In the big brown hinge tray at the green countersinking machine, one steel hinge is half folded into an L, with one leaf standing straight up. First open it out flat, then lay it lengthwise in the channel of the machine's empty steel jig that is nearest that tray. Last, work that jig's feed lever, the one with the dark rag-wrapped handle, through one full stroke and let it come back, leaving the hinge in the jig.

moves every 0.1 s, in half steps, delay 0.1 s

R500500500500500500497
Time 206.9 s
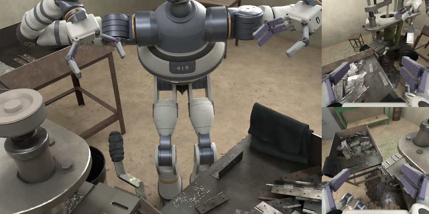C535 R451612461542564435412513455120e380613529 L564603458422550462464513592120e637612529

R504504499500496502500 L491502504499502504500
R513510497499488506490 L476506509498506508493
R524518495500478510500 L458510515497508516500
R532524493499470514483 L442514520497510524486
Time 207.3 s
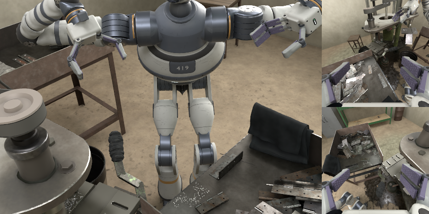C535 R453613461544565438415510449111e380612528 L560604459418545464466512593120e637612530

R539528492499466516500 L432524520498510528500
R543532493496464518493 L427532515499508531480
R543532491494464517500 L432542503504504529500
R543534491492462517493 L436552494509502526495
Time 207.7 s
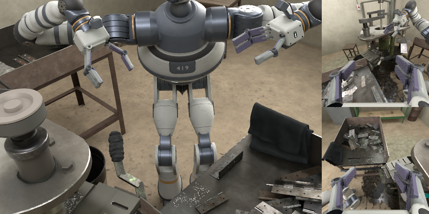C535 R461619459550569448428500430096e381608522 L547610462410529468469506595100e636613532

R543534491490462516500 L445566482514500521500
R543534493490464516493e505492460 L455576474517498514495
R543534493488464516500 L466582468517496506500
R543534491487464513493 L475588466516490500496
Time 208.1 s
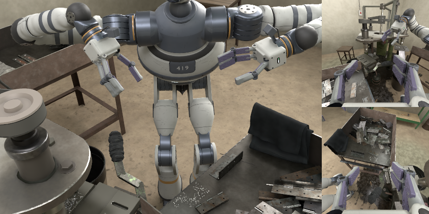C535 R468625457553572455445489417082e382606516 L538622458407522470469495595089e637614526

R543536491485464513500 L483592466515486495500
R543536493484464515492 L491594467517482489497
R543538493484466515500 L497598469516480485500
R543536491482466515500 L500598471515480479500
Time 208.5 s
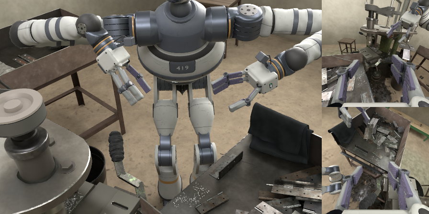C535 R478633456556574462472475408067e385604505 L534641451412530464458486590082e636618516

R532528493485474511500 L502576482512484482500
R517514498 L504540491506490489500
Le501490494
hold
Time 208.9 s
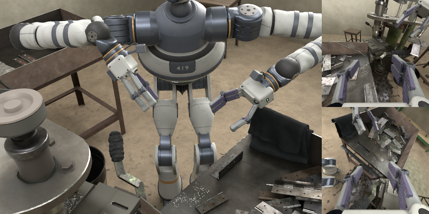C535 R482636455557574464484467407067e387604501 L535651448417538459451484586082e635619513

R498500500 Le503484497
hold
Le501482494
hold
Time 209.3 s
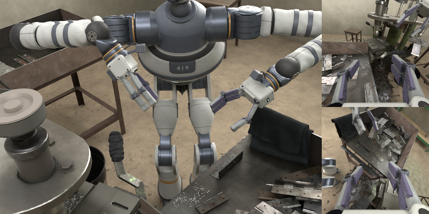C535 R482636455557574464484467407067e387604501 L535651448417539459451485586082e635617513

hold
hold
hold
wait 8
R502502498498498502492 L500506498500498498497
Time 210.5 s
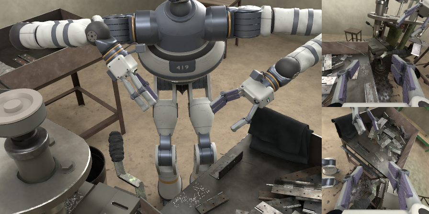C535 R482636455557574464484468407067e387603501 L535651448417539459451485586082e635615512

R515514495490488506500 L503534495504494491500
R532528493483478511485 L506566491508488481494
R541538491479470514500 L510584490512482474500
R543544493476470515492 L511592494512478466500
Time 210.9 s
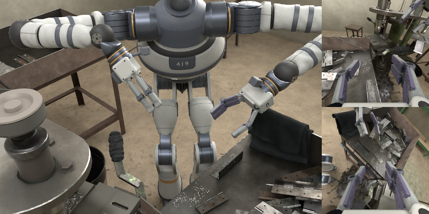C535 R487640453557574464497458409052e390598496 L536661447421546460448484584078e633610507

R541544493476470515500 L513588499511472461495
R540544495476470517492 L514592503508468457495
R539544492474472517500e527580441 L525620508511460451500e431744608
R539546492474472517493e524598438 L550662507517448449500e416740619
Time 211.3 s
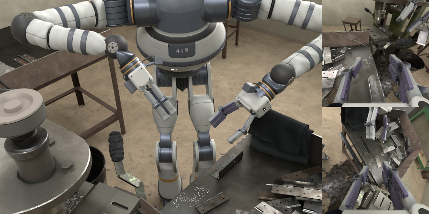C535 R495647452556574463519445419037e398594489 L530660447424554464454494589071e628617506

R537554490472474516500e525596432 L583692506523436450500e416716629
R537562490472474516492e528560418 L599700514529434453500e428678621
R535544491474472515500e525530407 L587656521e454616590
R532538493478472516496e525524403 Le489546532
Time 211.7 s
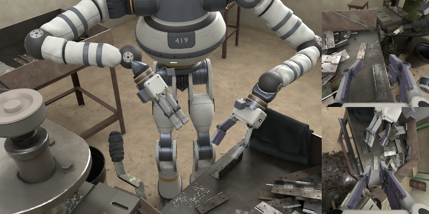C535 R502657450553574460539436434022e406604485 L542686447447573457435497576071e615643524

R526530491482474515500e521520406 Le508512490
R520522492490480510500e513518415 Le511508486
R509510496495488505500e500518424 Le511508486
Re491518430 Le513508488
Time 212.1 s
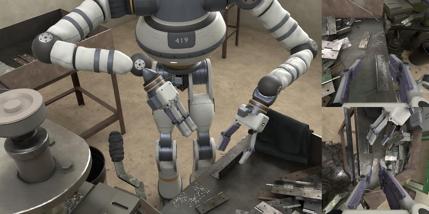C535 R507662448552576461553435445018e411605481 L542686447448573456434498575071e614644525

Re486518435 L497498503e513506488
Re486518435 Le513506488
Re486518435 Le513506488
Re486518435 Le513506488
Re486518435 Le513506488
Re486518435 Le513506488
Le508506493
Re504456491 Le492500507
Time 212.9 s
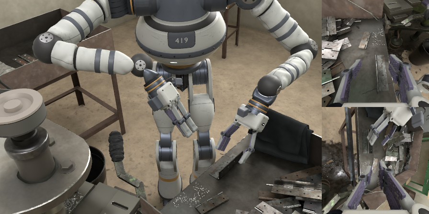C535 R507662449553576461553435445018e411604481 L542686447449574456433498575071e614644525

R500496498500500500500 L495504493498500500478
R501514504 L492534492502506498500
L483532484500508498460
L479526483498506498500e488504471
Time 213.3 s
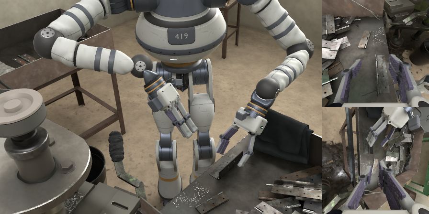C535 R507662449553576462553435445018e412602481 L540689446449574456434499575071e611644525

L479526485500504498460e490500473
L485522486500498498500e487504483
L486518489500496500496
L488518491500494500500
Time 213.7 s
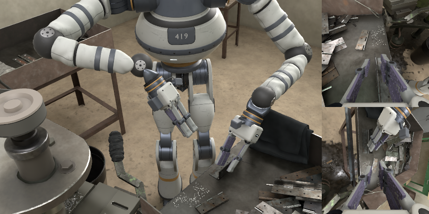C535 R507662448553576461553435446018e412601481 L537694443449575457435500576026e608645520

L492514492500494500500
hold
hold
hold
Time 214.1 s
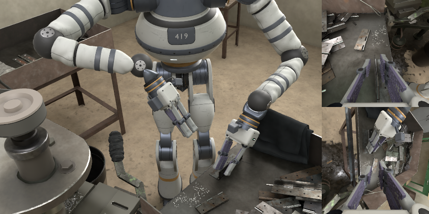C535 R507662448553576461553435445018e412601481 L535696442450575456433500574024e606647520

L500500500498500500476
hold
hold
hold
hold
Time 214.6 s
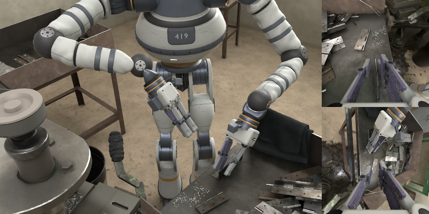C535 R507662448553576461553435445018e412601481 L535696442450574455433500574021e605647520

hold
hold
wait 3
R510502502496500499500 L500484498505500503500
R521504505495500497500 L501468494508500508500
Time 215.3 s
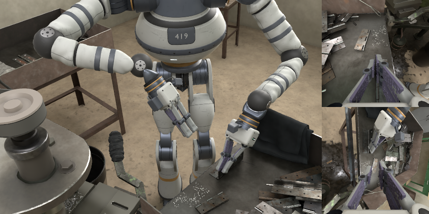C535 R507662448553576461553435446018e412602481 L535696442450574456433499574002e606647520

R535506510493502496500 L501446486515500514500
R544508512493504496500 L501440484520498519500
R550510513491504496500 L500450482524498522500e517468459
R552512514491504496500 L501470484525498524500e517466461
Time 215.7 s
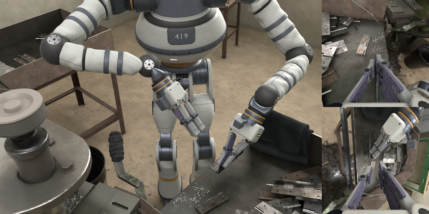C535 R514663450554573457551432448018e416606480 L535687440444574463433486573002e608644516

R554514514491504496500 L500482482527498526500e513470462
R556512514491504496500 L502486480527498526500e506474464
R554512514491504496500 L502490480527498524500e498480465
R552510514491504496500 L503488478525498524500e493482466
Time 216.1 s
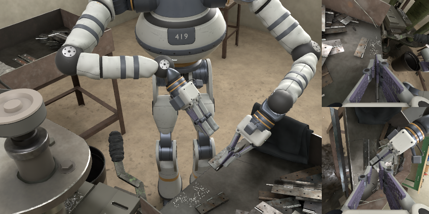C535 R524666453554569451548427451018e426614477 L535684436432568475437462567002e610638509

R550510513491504496500 L501490478525498524500e487486464
R550512513493502496500 L501490478525498524500e485488466
R543510511494502499500 L502492482522498519500e484490470
R531506509494502499500 L501492486515498514500e489492477
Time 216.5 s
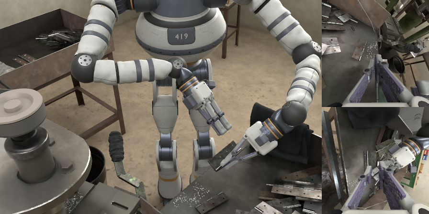C535 R534668455554565447545424454018e436621477 L536682432421560485444441559002e608635502

R517504506 L499496494509498506500
hold
L502498500502500500500
hold
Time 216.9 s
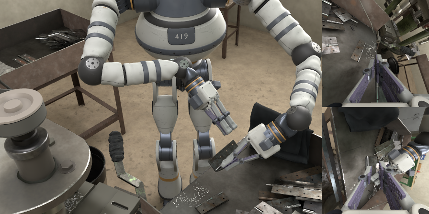C535 R537669456554563445545423455018e440623477 L536681430419557487446436555002e607634499

hold
L500500500
R503506495
R508518483504502499500
R516528475
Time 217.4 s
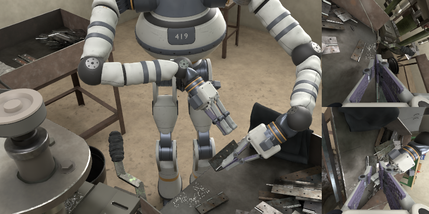C535 R538669455554563445545423455018e441623477 L536681430419557488446436555002e606634499

R523530472
R518530482500500500505
R503530497
R494530507
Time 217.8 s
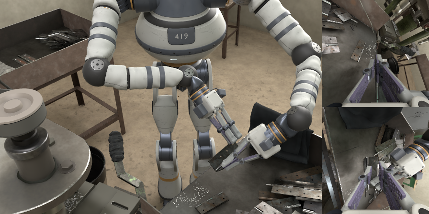C535 R541675451554564445544423453018e444625477 L536681430419557488446436555002e606634499

R494532507
R502532500e501522513
R505530495
R508526492
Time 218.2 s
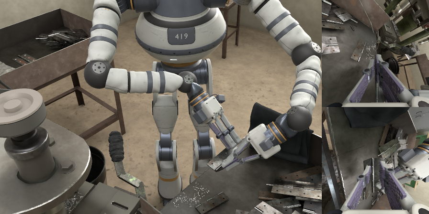C535 R540681452554564445544423453023e444628479 L536681430419557487446436555002e606634499

R513522487
R513516487
R508510492
hold
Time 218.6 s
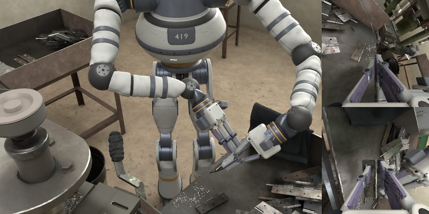C535 R542685450554564445544424453023e447630480 L536681430419557488446436555002e606634499

R500502498
hold
R502502498500500500490
R500500498500500500490
R500500498500500498490
hold
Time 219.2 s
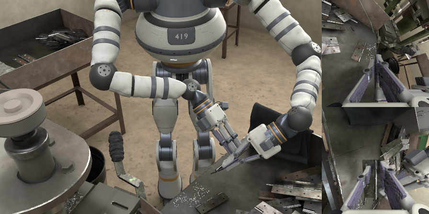C535 R543685449554564445544423453023e447630480 L536681430419557488447436555002e606634499

R500502500502500500490
R500502500502500500493
R500502500500500500493
R500502500500500500493
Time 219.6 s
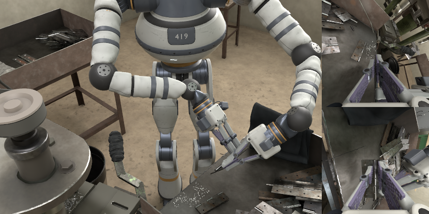C535 R543685449554564445544423453013e447630480 L536681430419557488447436555002e606634499

R500502498500500500495
R500502498502500500495
R500502498500500500495
hold
